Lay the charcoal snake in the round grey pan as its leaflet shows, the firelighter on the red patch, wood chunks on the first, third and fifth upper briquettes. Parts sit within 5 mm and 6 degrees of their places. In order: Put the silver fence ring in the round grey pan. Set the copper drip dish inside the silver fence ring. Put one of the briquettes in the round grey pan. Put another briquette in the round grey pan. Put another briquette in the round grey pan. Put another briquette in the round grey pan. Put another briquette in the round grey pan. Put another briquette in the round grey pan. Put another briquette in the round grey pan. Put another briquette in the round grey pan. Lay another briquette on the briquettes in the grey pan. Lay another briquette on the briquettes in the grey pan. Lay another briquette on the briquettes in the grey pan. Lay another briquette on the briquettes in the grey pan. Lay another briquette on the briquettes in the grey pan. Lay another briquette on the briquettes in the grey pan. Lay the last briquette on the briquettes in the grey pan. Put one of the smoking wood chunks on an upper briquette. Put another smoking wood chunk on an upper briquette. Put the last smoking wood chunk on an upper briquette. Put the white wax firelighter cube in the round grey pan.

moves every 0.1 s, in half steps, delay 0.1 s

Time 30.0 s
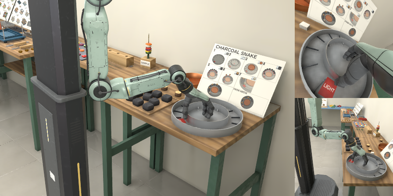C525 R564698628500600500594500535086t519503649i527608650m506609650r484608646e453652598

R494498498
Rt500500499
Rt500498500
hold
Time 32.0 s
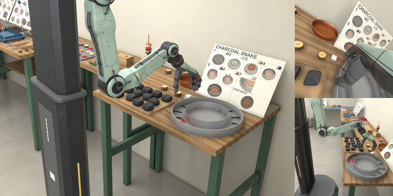C525 R553683678500600499585501553085t519504649i527608650m506609650r484608646e465651606

R492500603502484501500
R498500605502484501500
R505500605503484500500
R515498605503484500500
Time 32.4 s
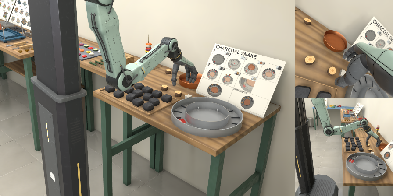C525 R552683701500600499578501563085t519504649i527608650m506609650r484608646e473648617

R525500602503484500500
R535500599503486500500
R542500595503488500500
R548498587503490500500
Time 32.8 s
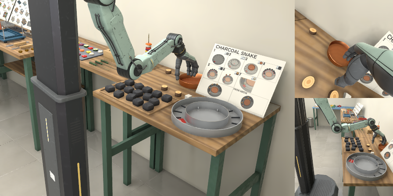C525 R558684724500600499570501571085t519504649i527608650m506609650r484608646e484641632

R551500576503492500500
R550504564503494500500
R545508547503496500500
R533512529502496497500
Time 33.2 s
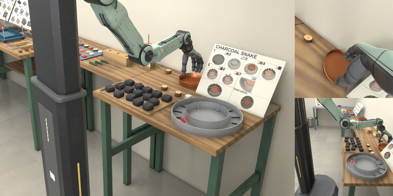C525 R568684740499600499566502575085t519504649i527608650m506609650r484608646e496629647

R519514514
R509510504
R504504498
hold
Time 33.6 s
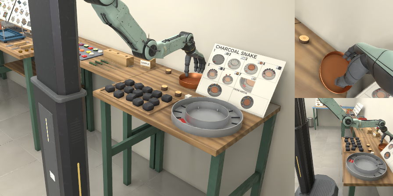C525 R571687744500600499565500576085t519504649i527608650m506609650r484608646e500624652

hold
Ri500505500m500508500r500507500
Ri500508499m500512499r500512499
Ri501512498m500512499r499512498
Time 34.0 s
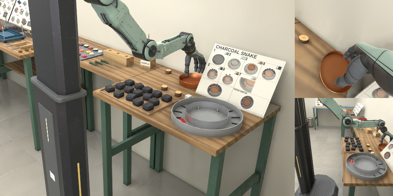C525 R571687743500600500565500576091t519504649i527612650m505615650r484615646e500624651

Ri501512498m500512499r499512498
Ri501512497m500512498r499512497
Ri501511497m500511498r499510497
Ri501509497m500509499r500508498
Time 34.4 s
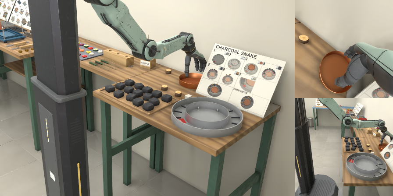C525 R571687743501600500565500576104t519504649i528626647m505629648r483628643e500624651

Rr500505499
Ri500504499m500504500r500504500
Rm500504500r500504500
Ri500503499m500504500r500504499
Ri500503499m500504500r500504499
R500502500i500504499m500504500r500504499
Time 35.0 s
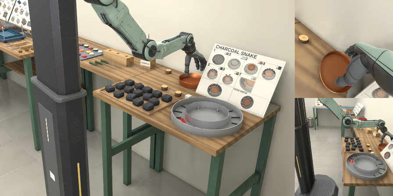C525 R571687743500600500565500576115t519504649i529635644m505640648r483638641e500624651

R502514501i500503499
R502528501502500501500i500504498m500501500
R500538500i500503498
R500542500
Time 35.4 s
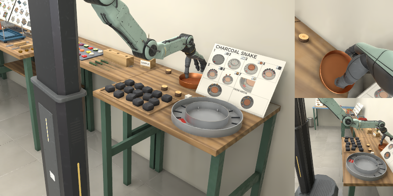C525 R571691743500600500565500576115t520504649i529638644m505643648r483642640e501623652

R500538500
R500530500i501505497
R500522500
R500516500
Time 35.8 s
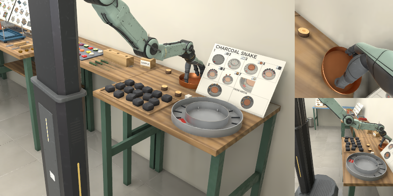C525 R572699743500600500565500576115t520504649i529638644m505643648r483642640e502622653

hold
Rr499500500
hold
hold
Rt506483498i501505498m500512495r498511494
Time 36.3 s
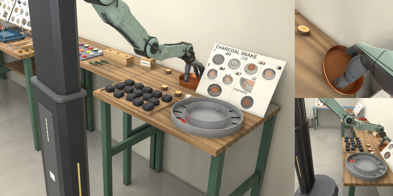C525 R572701743500600500565500576115t520504649i529638643m505643648r482642640e502622653

Rt507476496
Rt507475494i501505497m500512494r498511494
Rt509474493i501506497m500512494r498511494
Rt509474492i501507496m500512494r497511494
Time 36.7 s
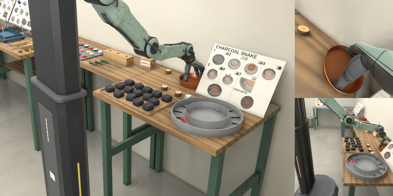C525 R572701743500600501565500576115t522498649i530643641m506649645r482644639e502622653

Rt510473492m500512494r496511494
Rt510472491r495511494
Rt508471491i501504497m499512494r493511494
Rt509471490r492511494
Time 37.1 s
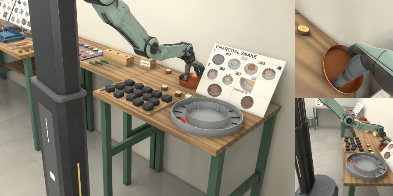C525 R572700743500600501565499576115t526498650i531646639m506649646r483643640e502622653

hold
Rt502473492i501505497m500512494r498511494
Rt502472491i501505497m501512494r498511494
Rt503472491m502512494
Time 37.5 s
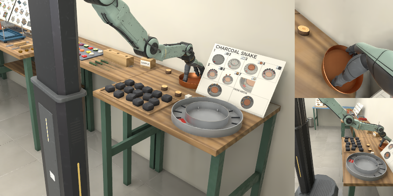C525 R572700744501600501565499576115t527498650i531646639m505649646r482643640e502622653

Rt506473491r497511494
R500496500t509474492r495511494
R498486499t511474491m500512494r494511494
R498472499
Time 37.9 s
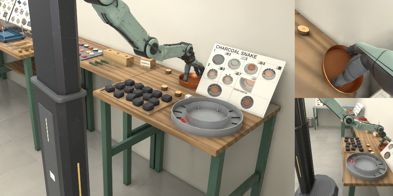C525 R572700743500600501565499576115t527499650i531647639m506649646r483643640e502622653

R497454498
R487446493
R475448484500502500500
R462454475
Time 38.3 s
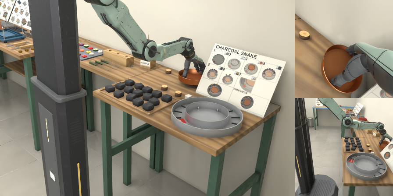C525 R570692742500600501565499576115t531499650i531647638m506649646r483642641e499626650

R450462466499504502500
R440472457499504502500
R434482448500506500500
R433492439499506502500
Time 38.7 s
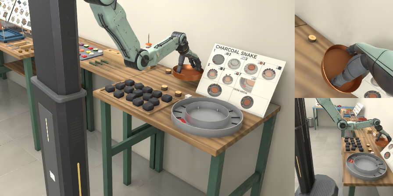C525 R558684734500600501567499574115t531499650i531647638m506649646r483642641e486638638

R438496433499508502500
R444500430499510502500
R454500430497510500500
R467500429497510500500
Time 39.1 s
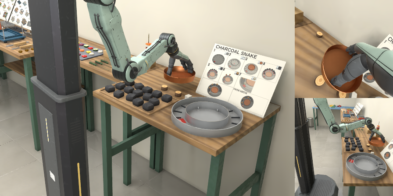C525 R546683721500600501571499570115t531499650i531647638m506649646r483642641e477645628

R477500429499510502500
R487500429499510502500
R496500428499512502500
R505500425499512502500
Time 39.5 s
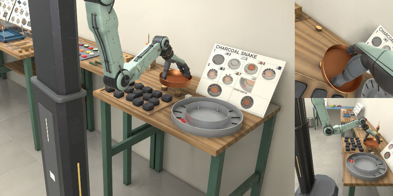C525 R540683705500600501577499564115t531499650i531647638m506649646r483642641e469649616

R513498423498512499500
R524498419498514499500
R532500415499514502500
R542500412499514502500
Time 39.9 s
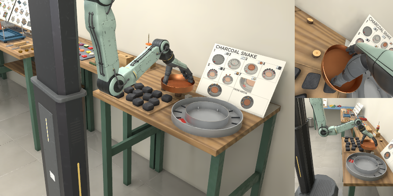C525 R543683688500600501583499556115t531499650i531647638m506649646r483642641e464651607

R548500409498516499500
R554500408498516499500
R557498411498514499500
R559498412498514499500
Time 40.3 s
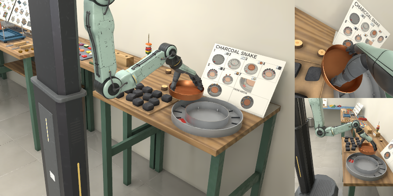C525 R555683666499600501589500545115t531499650i531647638m506649646r483642641e461651602

R559498412498514499500
R555498414498512499500
R549500419498510499500
R539502432498508499500
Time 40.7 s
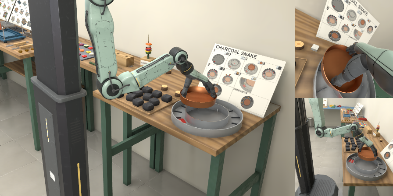C525 R566683648499600501593500538115t531499650i531647638m506649646r483642641e464651601

R530506445498506499500
R519510460497504498500
R512512477
R505510489498502499500
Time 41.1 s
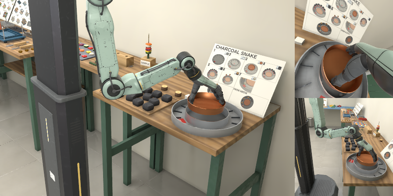C525 R573686635499600501594500533115t531499650i531647638m506649646r483642641e466651601

hold
hold
hold
R500498500
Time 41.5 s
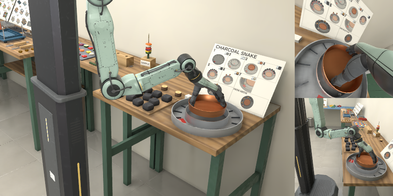C525 R574687634499600500595500532115t531499650i531647638m506649646r483642641e466651601

R500500500
R501514496501500496500
R501528491
R500534493500500497500
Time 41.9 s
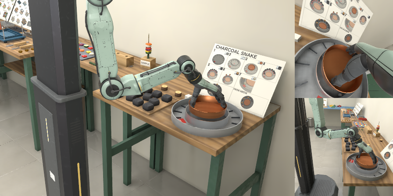C525 R574689634501600500595499533115t531499650i531647638m506649646r483642641e465651600

R500532497
R500528500
R500522500
R500516500
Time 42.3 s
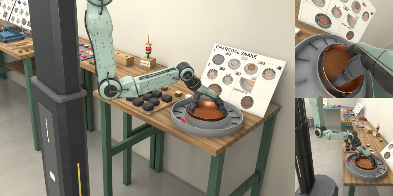C525 R574697633502600500595498533115t531499650i531647638m506649646r483642641e463651600

R502510501
R510504503
R518500506
R515498503501500498500
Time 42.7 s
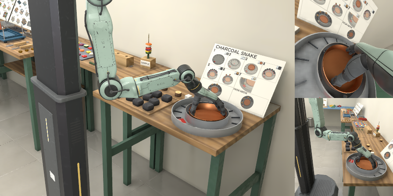C525 R576699633502600500595499533115t531499650i531647639m506648646r483642641e464651600

Rt500471491m499512494r497511494
Rt497472491m499512494r496511494
Rt496473491i500504497m498512494r495511494
R506502502t498475492m498507497r496506497
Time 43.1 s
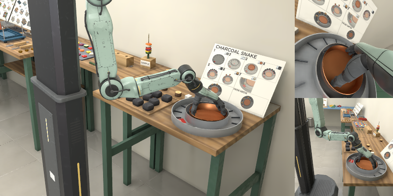C525 R576699634502600501595498532115t528495650i530644641m506645648r483639642e465651600

Rt498478493i498502499m498502498r496505497
R504502498t497484495i496495503m498470501r498485503
Rt494490497i496488506m501420476r501435493
Rt494496499i493486506m503417452r504413456
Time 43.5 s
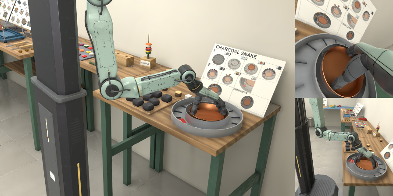C525 R577699634503600501595497532115t524486647i526636645m505606648r481614646e465651600

Rt495501500m503446446r506434434
Ri495494502
Rr501498478
Rm500499493r500500495
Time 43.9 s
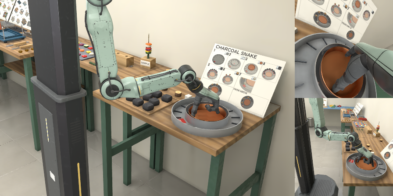C525 R577699634503600501595497532083t520487647i520624649m507552595r486548582e465651600

Rt500506501i499499500
Rt500510501i500495501
Rt500512501i500492501
Rt500511500i500491501
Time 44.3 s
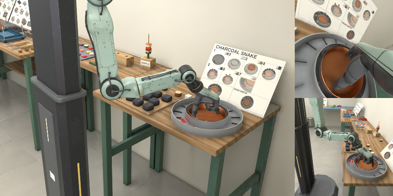C525 R577699634502600500595498533073t520495649i520621649m507552589r486548580e465651600

Rt500511500i500490500
Rt500511500i500490500
Rt500511500i500490500
Rt500511500i500490500
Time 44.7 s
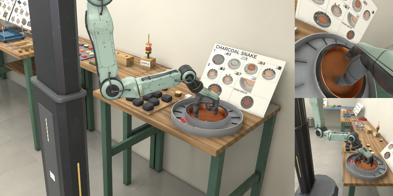C525 R577699634502600500595498533053t520509649i520608650m507552589r486548580e465651600

Rt500509500i500489500
Rt500503500i500489500
Rt500502500i500495500
Ri500498500
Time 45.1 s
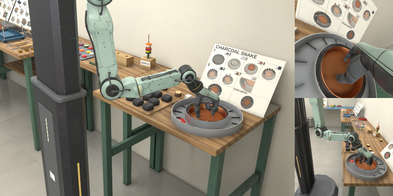C525 R577699634502600500595498533037t520517649i520594650m507552589r486548580e465651600

Rt501510499i501491499m501500498r500500498
Rt500501500i500498500m500501500r500500499
Rt500504500i500495500
Rt499496501i499504501r500500501
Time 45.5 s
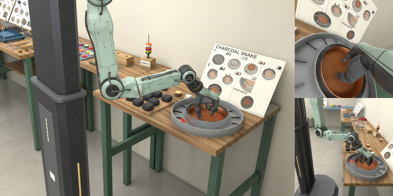C525 R577699634502600500595498533030t520522648i520590650m508552589r486548579e465651600

R500500503t500498500m500500501
R497498515499500502500
R493496530
R489494539500500503500
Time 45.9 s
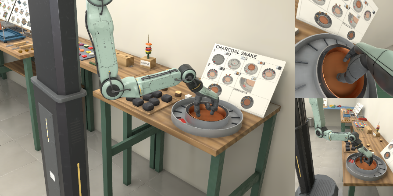C525 R576699636502600500595498533034t520520649i520593650m508553590r486548580e465651600

R490494542
R492496539
R492496531500500503500
R493496527
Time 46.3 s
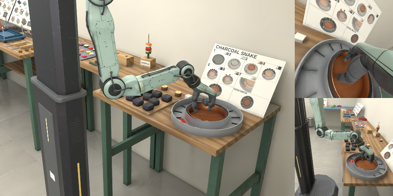C525 R574698644500600500595500532034t520520649i520593650m508553590r486548580e466651602

R494498523
R495500516
R496500512
hold
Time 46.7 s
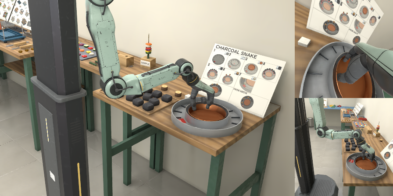C525 R573697649500600500595500532034t519520648i519593650m508553590r486548580e467651603

hold
R500502497
R502502494i500500499
R502500494t500499500
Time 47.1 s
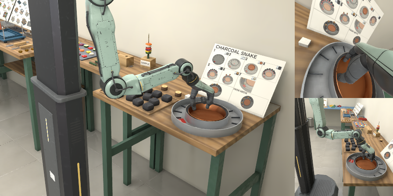C525 R573697649499600500595500532034t520520648i519593650m508553590r486548580e467651603

hold
hold
R500500500
R500498500t500501500i500499500
R500484500t500503500i500498500m500500499
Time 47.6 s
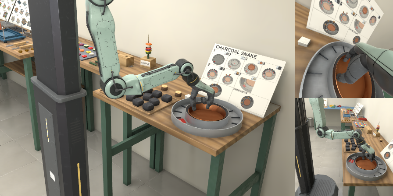C525 R573697648499600500595500532034t519519648i519593649m508553590r486548580e467651603

R499470502t501507500i501494500m500500497r500500498
R491462509500502500500t500501500i500500501m501500500r501500500
R482462522502504501500t500498500m500500501r500500501
R466468537503508502500r500500501
